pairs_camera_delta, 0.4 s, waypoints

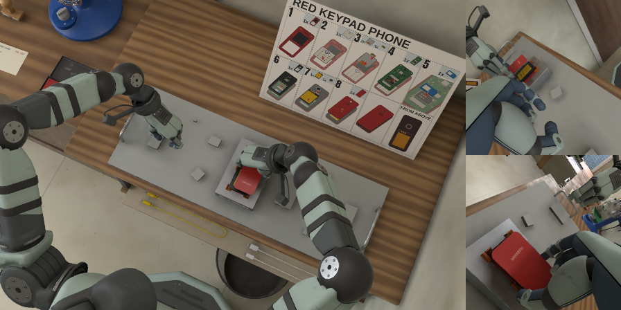R 48 35 1363, 1 32 95, -91 -39 14, 31, tips 13 10 104, 13 71 105, 5 37 61, -8 34 54. L -158 -30 1369, -7 44 89, -87 -47 16, 10, tips 14 -23 90, 15 -55 91, 6 -36 62, -8 -34 55. Base. Camera 2201, -1 -31 -95

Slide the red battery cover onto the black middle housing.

R: position x=-13 y=-3 z=+14 rotation rx=+0.2 ry=-0.1 rz=+0.1 grip=-1 thumb thumb_x=+0 thumb_y=+1 thumb_z=+0 index index_x=+0 index_y=+0 index_z=+0 middle middle_x=+0 middle_y=+0 middle_z=+1 ring ring_x=+0 ring_y=+0 ring_z=+1 | L: position x=+0 y=+0 z=+0 grip=+1 thumb thumb_x=+0 thumb_y=+0 thumb_z=+0 index index_x=-1 index_y=-1 index_z=+0 middle middle_x=+0 middle_y=+0 middle_z=+0 ring ring_x=+0 ring_y=+0 ring_z=+0 | base forward=+0 left=+0 turn_left=+0.0
